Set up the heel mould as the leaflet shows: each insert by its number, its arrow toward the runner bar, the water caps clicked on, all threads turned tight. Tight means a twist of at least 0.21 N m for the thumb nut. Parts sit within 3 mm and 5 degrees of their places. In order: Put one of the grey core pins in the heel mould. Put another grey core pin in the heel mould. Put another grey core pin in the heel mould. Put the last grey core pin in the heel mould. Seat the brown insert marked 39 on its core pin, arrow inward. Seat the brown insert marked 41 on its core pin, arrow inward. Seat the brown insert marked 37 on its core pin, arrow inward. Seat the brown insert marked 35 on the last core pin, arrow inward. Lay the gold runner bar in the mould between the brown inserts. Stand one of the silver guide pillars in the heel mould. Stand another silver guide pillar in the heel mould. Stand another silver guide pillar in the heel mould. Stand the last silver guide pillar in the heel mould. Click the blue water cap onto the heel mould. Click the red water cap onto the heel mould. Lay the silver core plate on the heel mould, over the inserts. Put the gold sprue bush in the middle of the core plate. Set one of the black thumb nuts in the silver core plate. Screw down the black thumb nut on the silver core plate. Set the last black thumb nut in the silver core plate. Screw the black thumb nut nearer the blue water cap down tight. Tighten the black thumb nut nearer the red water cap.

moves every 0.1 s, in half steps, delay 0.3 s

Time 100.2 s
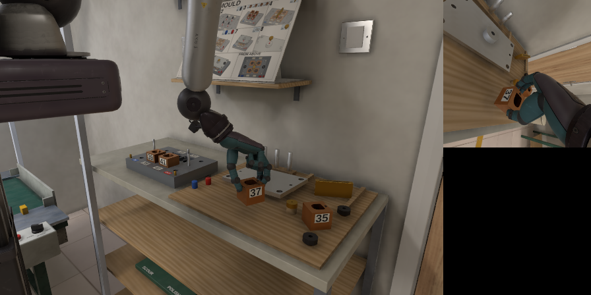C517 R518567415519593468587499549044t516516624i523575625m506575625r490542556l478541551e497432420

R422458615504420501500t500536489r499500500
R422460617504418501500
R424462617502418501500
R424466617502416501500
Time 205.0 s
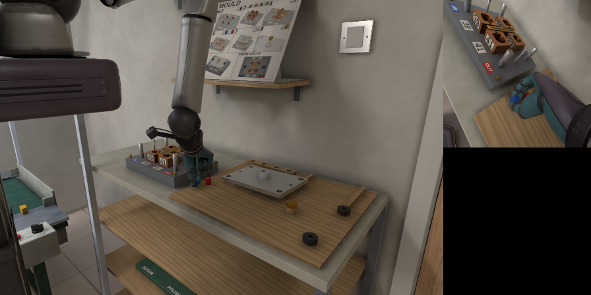C517 R480582452500600500519500598010t515535623i523560625m506560625r490541558l478540553e492446434

R423410556501482498500
R406430570501478498500t500510497r500502499l500501499
R394446580501476498500
R387460584501474498500
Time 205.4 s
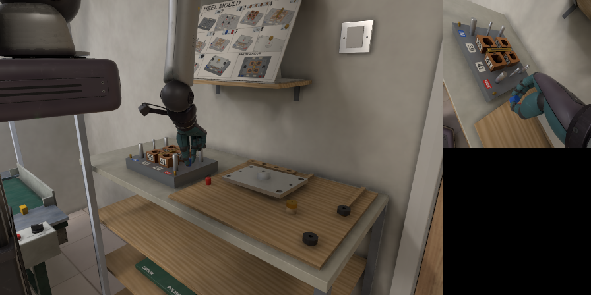C517 R474566457501600501514499599010t515535623i523560625m506560625r490542556l478541552e485430432

R383470585503472497500
R382478586503472497500
R382486587503472497500
R382496587503472497500
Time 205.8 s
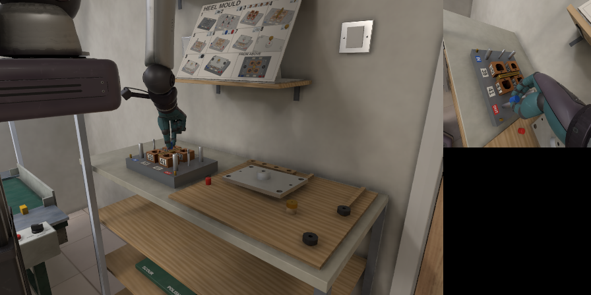C517 R458558469502600501501499600010t515535623i523560625m506560625r490543556l478542551e470420436

R382502587503472497500
R382510586503472497500
R387518582503474497500
R404532570503478497500
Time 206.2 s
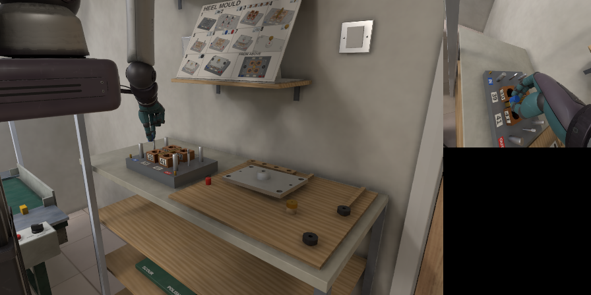C517 R439556484504600503485497599010t515535623i523560625m506560625r490543556l478542551e456418442

R425548556503482497500t500511497m500493497
R452560535t500513496i500495498m500492496
R474564516502494499500t500514495i499494498m500491496
R489556505t501515495
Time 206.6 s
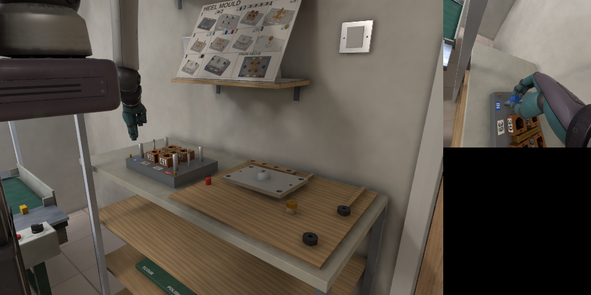C517 R421560497505600505471496596010t515535623i523560625m506560625r490543556l478542551e444423448

R496542499m499491496
R499528498
R499516496
R501510498
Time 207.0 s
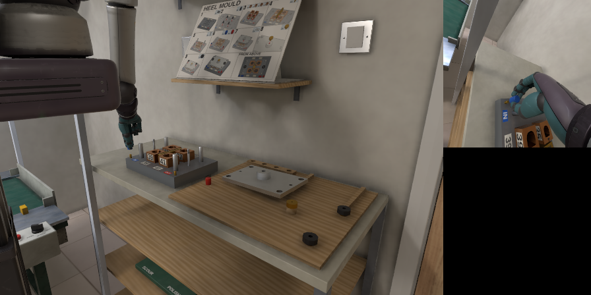C517 R416570500506600506467496594009t514535624i523559624m507560625r490543556l478542551e440433454

hold
hold
R499498498
hold
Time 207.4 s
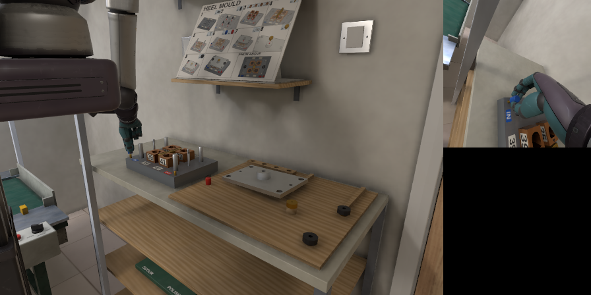C517 R416573500505600506467496594009t514535623i523560624m506560625r490543556l478542551e440437456

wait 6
R499500496501500502500
R498502494
R500502494499498502500
R501504496
R501504498
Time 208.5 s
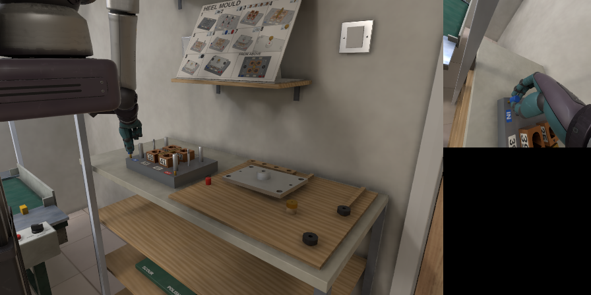C517 R416573500505600506467496594009t514535623i523560624m506560625r490543556l478542551e440437456

R500504500501500502500
R500504500
R499506498
R499508496
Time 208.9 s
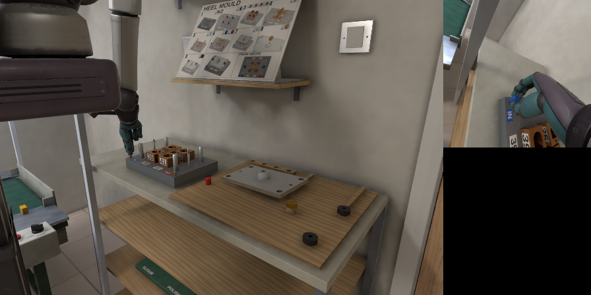C517 R416574500504600506467496594009t514535623i523560624m506560625r490543556l478542551e441438456

R499508496
hold
hold
R501500498
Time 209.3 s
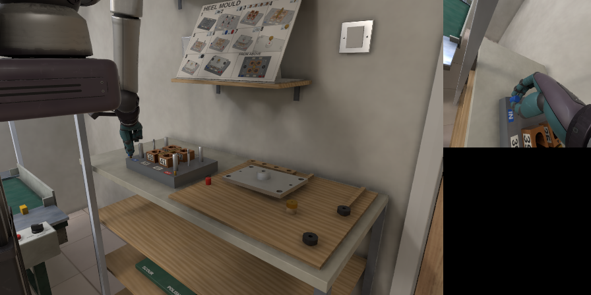C517 R416575500503600506467496594009t514535623i523560624m506560625r490543556l478542551e442439456

hold
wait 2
R499502498499500498500
R499506498
R499510498
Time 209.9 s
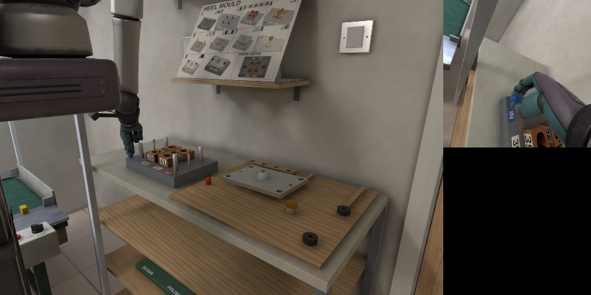C517 R417576500503600506467496594009t514535623i523560624m506560625r490543556l478542551e442440457

R499512498
R499512498
R499512496
hold
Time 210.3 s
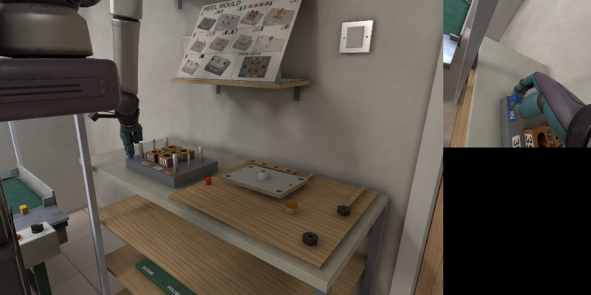C517 R416577500504600506467496594009t514535623i523560624m506560625r490543556l478542551e442441457

R501512496
hold
hold
R501504498
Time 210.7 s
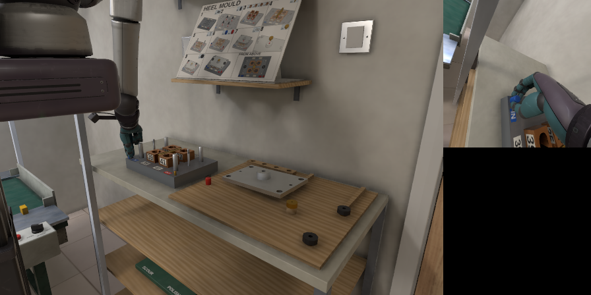C517 R416578500504600506467496594009t514535623i523559624m506559624r490543556l478542551e441442457

R501500498
R501496498
R499492498
hold
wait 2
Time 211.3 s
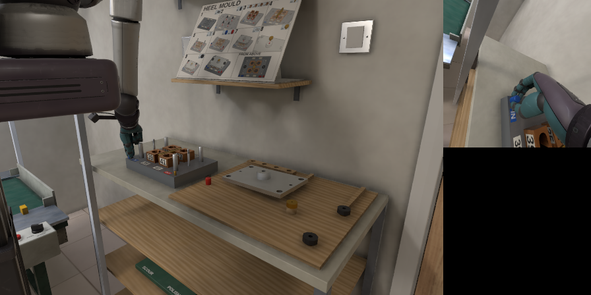C517 R416577500504600506467496594009t514535624i523559624m506559624r490543556l478542551e441441457

Rt502512496i499496499m500493497
Rt501504499i500499500m500497499
Rt500499500i500501500m500501500
Rt500497500i500503500m500503500
Rt500496500i500505500m500505500
hold
Rt500498500i500501500
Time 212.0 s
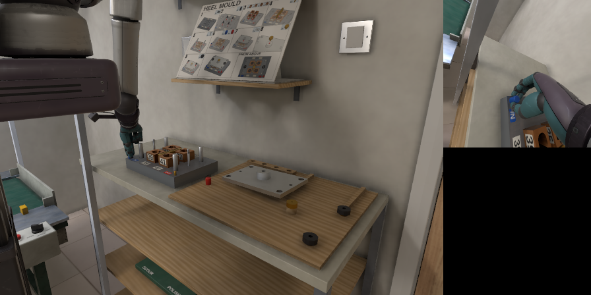C517 R416577500504600506467496594012t514533624i523560625m506561625r490543556l478542551e441441457

R501500496t500497500i500501500m500502500r500499502l500499501
Ri500501500r500498506l501497503
Rt501497500i500502500r500498505l501498506
R501494498r500498507l501499504
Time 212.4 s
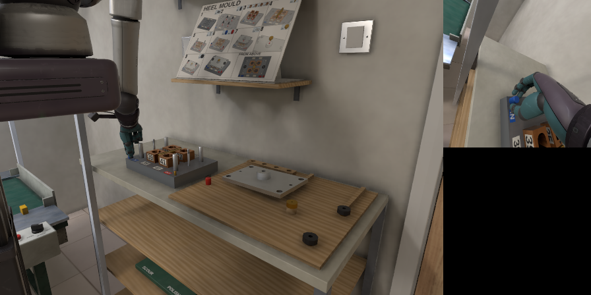C517 R416577500504600506467496594020t514530624i523564625m506565625r490543556l478542551e441441457

R501470498l500500502
R503440495500502500500r500499504l500500502
R515414487500506500500
R533406478500512500500
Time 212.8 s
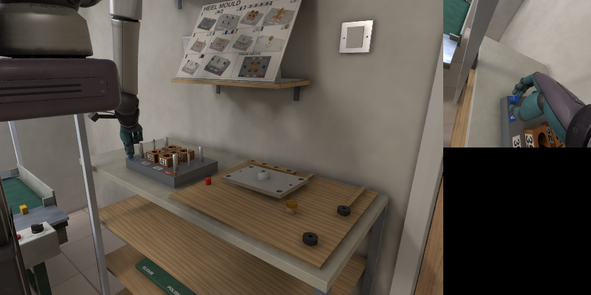C517 R416577500504600506467496594024t515527624i523566625m506566625r490540563l479540556e441441457

R561418461498520501500r500500501l500500502
R586438447499528502500
R604460437497536503500
R613474433497540503500l501499501
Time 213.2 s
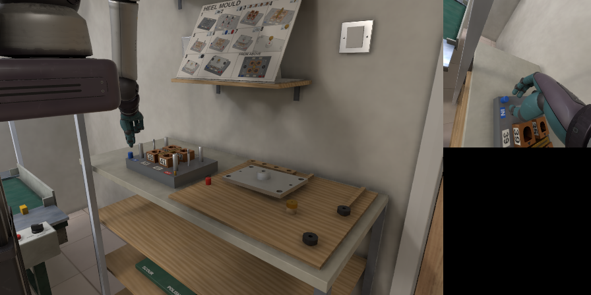C517 R420564498505600506471496595024t515527624i523566625m506566625r490540565l478540558e442430452

R617484430499540502500
R618490427499540502500
R618496427499540502500
R619500429499542502500
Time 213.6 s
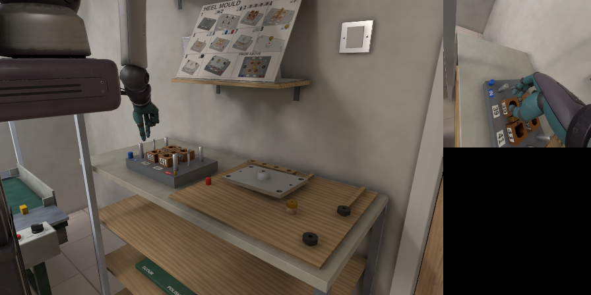C517 R436557489504600503490497599024t515527624i523566625m506566625r490540566l479539559e449421446

R619508429499542502500
R619512429499540502500
R618518427499540502500
R616524428499540502500
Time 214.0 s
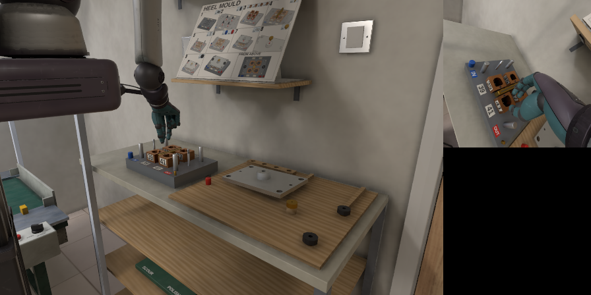C517 R456557478503600502512498599024t515527624i523566625m506566625r490540566l479539560e459419441

R615530430499540502500
R610538434499538502500
R590556444499530502500
R568574457500522500500
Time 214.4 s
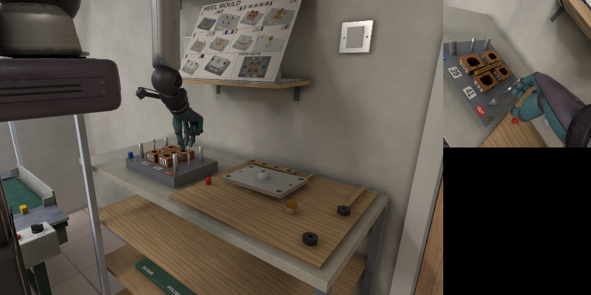C517 R475560468501600501534499594024t515527624i523566625m506566625r490540566l479539560e471420436

R540580473500514500500
R519572486
R506548492
R501524496
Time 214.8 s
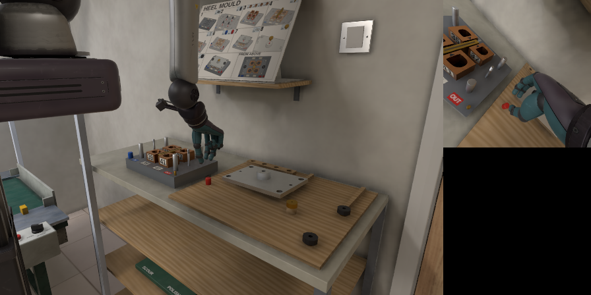C517 R489569459500600500549500587024t515527624i523566625m506566625r490540566l479539560e482428434

hold
R499502498
hold
hold
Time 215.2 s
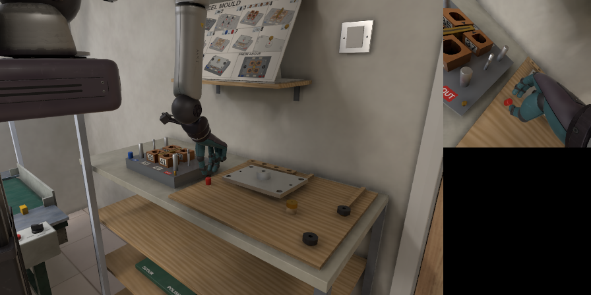C517 R491577459500600500551500586024t515527624i523566625m506566625r490540566l479539560e486438436

hold
R495516497t500499500i500502500m500502500
R493534498
R493542498
R498536499
R499522498
